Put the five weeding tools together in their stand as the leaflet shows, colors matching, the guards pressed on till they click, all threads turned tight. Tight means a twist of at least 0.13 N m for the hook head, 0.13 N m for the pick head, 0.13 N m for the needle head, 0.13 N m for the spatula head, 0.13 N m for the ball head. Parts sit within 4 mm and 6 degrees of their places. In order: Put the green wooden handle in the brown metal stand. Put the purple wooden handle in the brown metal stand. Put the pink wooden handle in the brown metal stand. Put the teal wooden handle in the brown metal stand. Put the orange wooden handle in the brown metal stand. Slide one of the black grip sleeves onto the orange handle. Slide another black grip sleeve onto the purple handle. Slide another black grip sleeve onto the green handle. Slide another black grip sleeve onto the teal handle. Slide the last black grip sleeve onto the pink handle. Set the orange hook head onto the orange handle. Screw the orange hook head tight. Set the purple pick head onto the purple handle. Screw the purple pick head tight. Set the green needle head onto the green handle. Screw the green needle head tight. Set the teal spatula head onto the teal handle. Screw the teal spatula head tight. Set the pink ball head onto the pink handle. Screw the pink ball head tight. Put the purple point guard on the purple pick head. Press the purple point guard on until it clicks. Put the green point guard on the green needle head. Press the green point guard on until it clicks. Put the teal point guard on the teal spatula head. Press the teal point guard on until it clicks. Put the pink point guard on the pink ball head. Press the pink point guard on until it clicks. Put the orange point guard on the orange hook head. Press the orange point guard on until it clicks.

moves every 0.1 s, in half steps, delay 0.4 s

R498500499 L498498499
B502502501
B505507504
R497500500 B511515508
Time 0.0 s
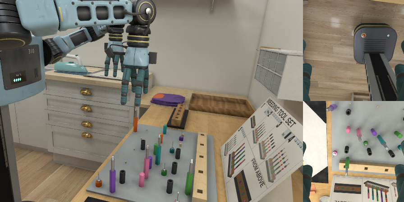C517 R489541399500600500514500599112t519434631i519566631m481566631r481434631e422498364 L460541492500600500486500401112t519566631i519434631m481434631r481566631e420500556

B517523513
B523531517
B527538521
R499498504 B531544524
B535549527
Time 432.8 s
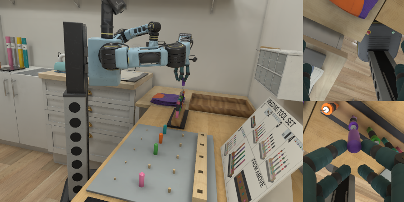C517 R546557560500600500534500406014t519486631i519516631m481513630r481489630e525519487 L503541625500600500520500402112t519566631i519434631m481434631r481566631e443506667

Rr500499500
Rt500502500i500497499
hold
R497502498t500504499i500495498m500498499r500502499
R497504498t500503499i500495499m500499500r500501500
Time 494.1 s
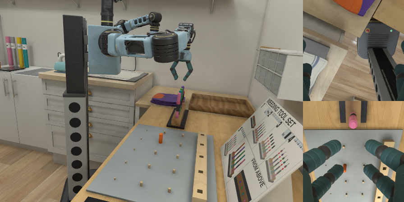C517 R538548512500600500597500476028t519478631i519522631m481522631r481478631e510509442 L503526625500600500520500402112t519566631i519434631m481434631r481566631e443491667

R446602390499496502500
R448604391500496500500
R448606394500496500500
R452606396500496500500
R453604402
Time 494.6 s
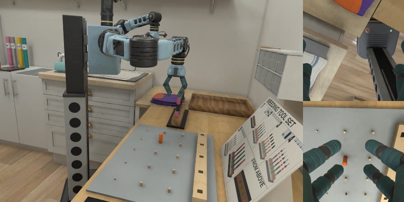C517 R529564492500600500598500478028t519478631i519522631m481522631r481478631e490513426 L503526624500600500520500402112t519566631i519434631m481434631r481566631e443491667

R459594414498496499500
R465578428
R476554451
R484534471
R492516484
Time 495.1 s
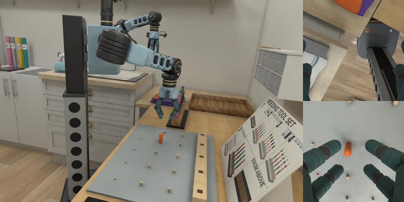C517 R520585471500600501598500481028t519478631i519522631m481522631r481478631e468509418 L503526624500600500520500402112t519566631i519434631m481434631r481566631e443491667

R495506494
hold
hold
hold
R499508502
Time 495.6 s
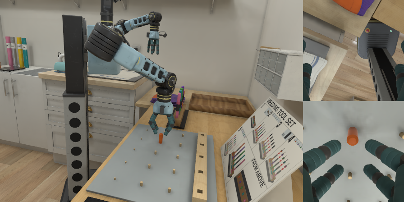C517 R515597461500600500598500482028t519478631i519522631m481522631r481478631e462507418 L503526624500600500520500402112t519566631i519434631m481434631r481566631e443491667

R499516502
R497528500
R497534500t500504500i500495500m500495500r500505500
R497530500
R497522500t500504500i500495500m500495500r500505500
R500512500500500500500t500504500i500495500m500495500r500505500
Rt500504500i500496500
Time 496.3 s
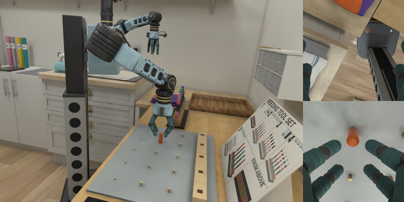C517 R515599461500600500598500482028t519478631i519522631m481522631r481478631e463507418 L503526624500600500520500402112t519566631i519434631m481434631r481566631e443491667

Rt500501500i500498499m500498499r500502499
Rt500504499i500493498m500493498r500507498
R497496500t500507497i500487495m500487495r500512495
R497490500t500510496i500484494m500485494r500515494
R497478500i500486494m500490495r500510495
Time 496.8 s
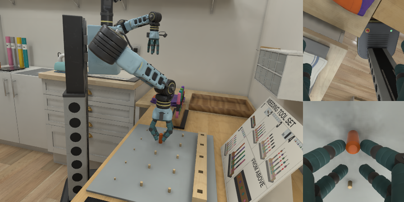C517 R515603461500600500598500482015t519484631i519515631m481515631r481485631e465509418 L503526624500600500520500402112t519566631i519434631m481434631r481566631e443491667

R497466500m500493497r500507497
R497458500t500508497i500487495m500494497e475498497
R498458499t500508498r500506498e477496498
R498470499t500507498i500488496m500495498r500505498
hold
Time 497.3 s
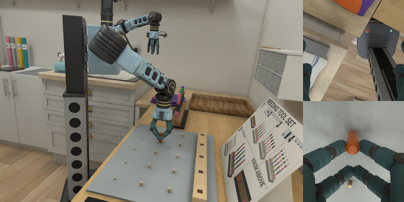C517 R515602461500600500598500482011t519485630i519513630m481506628r481494628e465508418 L503526624500600500520500402112t519566631i519434631m481434631r481566631e443491667

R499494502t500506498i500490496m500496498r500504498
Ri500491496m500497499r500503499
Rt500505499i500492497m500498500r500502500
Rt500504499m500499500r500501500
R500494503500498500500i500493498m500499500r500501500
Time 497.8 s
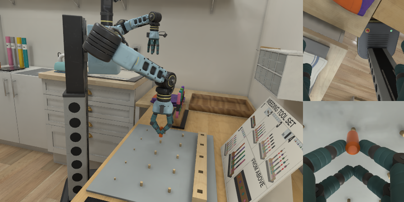C517 R515596461500600500598500482011t519485630i519513631m481506628r481494628e461507418 L503526624500600500520500402112t519566631i519434631m481434631r481566631e443491667

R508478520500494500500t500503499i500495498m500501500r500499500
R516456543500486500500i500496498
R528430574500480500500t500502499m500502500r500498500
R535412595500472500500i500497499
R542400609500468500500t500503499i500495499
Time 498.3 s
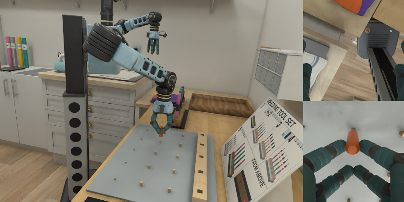C517 R515595461500600500598500482012t519485631i519513631m481507629r481493629e461507418 L503526624500600500520500402112t519566631i519434631m481434631r481566631e443491667

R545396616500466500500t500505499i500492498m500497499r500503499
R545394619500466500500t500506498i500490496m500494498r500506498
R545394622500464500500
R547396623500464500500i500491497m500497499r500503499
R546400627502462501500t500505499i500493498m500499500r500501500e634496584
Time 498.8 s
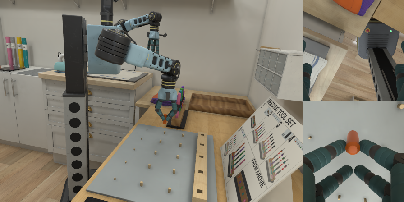C517 R520583474500600500600500496013t519485631i519514631m481509629r481491629e471510419 L503526624500600500520500402112t519566631i519434631m481434631r481566631e443491667

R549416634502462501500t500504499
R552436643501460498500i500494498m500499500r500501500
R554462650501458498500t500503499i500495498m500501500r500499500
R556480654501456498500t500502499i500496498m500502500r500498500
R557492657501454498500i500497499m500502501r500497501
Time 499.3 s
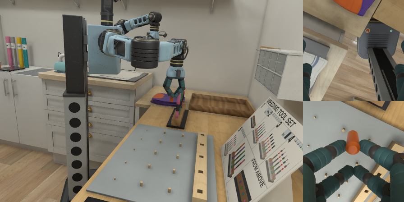C517 R530563498500600499598500519012t519485631i519514631m481507629r481493629e496514430 L503526624500600500520500402112t519566631i519434631m481434631r481566631e443491667

R557498660501454498500m500502501e569492654
R557500660502454497500t500503499i500494498m500499500r500501500
R557500660502454497500t500504499i500493498m500497499r500503499
R557500657502454497500
R555502653502456497500
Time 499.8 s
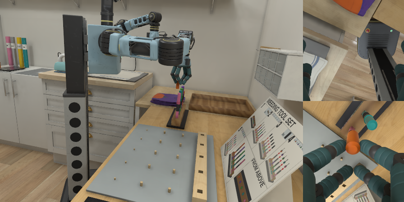C517 R541554526499600499589501546013t519485631i519514631m481508629r481491629e518513455 L503526624500600500520500402112t519566631i519434631m481434631r481566631e443491667

R547510633502462497500t500503499i500494498m500500499r500501500
R538516609502470497500i500495498m500501500r500499500
R526516573502478497500i500496499m500502501r500498501
R517514542t500502500
R509508519t500502499
